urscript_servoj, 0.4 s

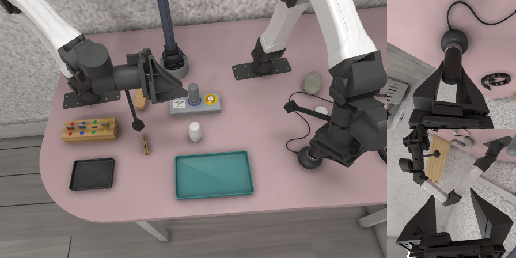R joints 37 -22 140 -15 34 -44, 263 8 212, -6 99 -13, -83 -12 -54, 75. L joints -6 15 99 50 95 20, 425 339 72, 28 12 -95, -46 89 -2, 32. Camera 668 12 710, -50 2 -87, 15 99 -7
servoj([0.6465, -0.3867, 2.4481, -0.2594, 0.5987, -0.7734]) # right
rq_move(0) # right
servoj([-0.1070, 0.2571, 1.7196, 0.8725, 1.6613, 0.3574]) # left
rq_move(146) # left

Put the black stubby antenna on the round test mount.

servoj([0.7440, -0.0399, 2.2613, -0.4496, 0.6941, -0.7405]) # right
servoj([-0.1679, 0.1418, 1.7316, 0.8963, 1.5668, 0.4072]) # left
rq_move(163) # left
